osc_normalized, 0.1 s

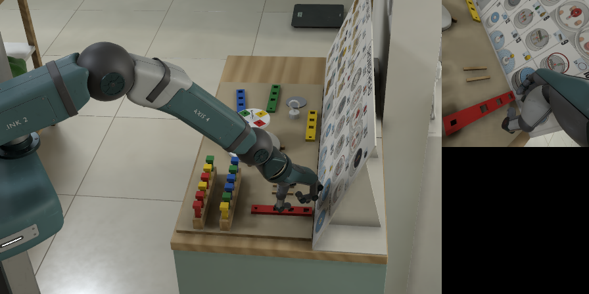R 95 699 39, 1 -4 -100, 5 100 -4, 21, tips 16 22 107, 17 72 108, 6 44 75. Base. Camera 1092 89 1061, -74 33 -59, 44 89 -6

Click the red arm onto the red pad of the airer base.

[0.000, 0.001, -0.014, -0.002, 0.005, 0.003, 0.57, 0.000, 0.000, 0.000, 0.000, 0.000, 0.000, 0.000, 0.000, 0.000, 0.000, 0.000, 0.000]
